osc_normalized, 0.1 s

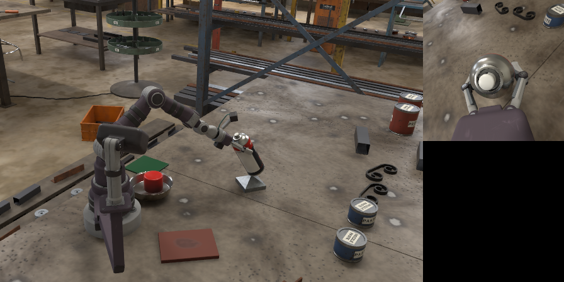R 446 110 163, 85 14 -51, 17 -99 0, 65. Camera -21 -1085 813, 25 86 -44, 97 -26 5

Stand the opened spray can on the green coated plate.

[-0.025, -0.006, 0.021, -0.015, 0.108, 0.015, -0.21]
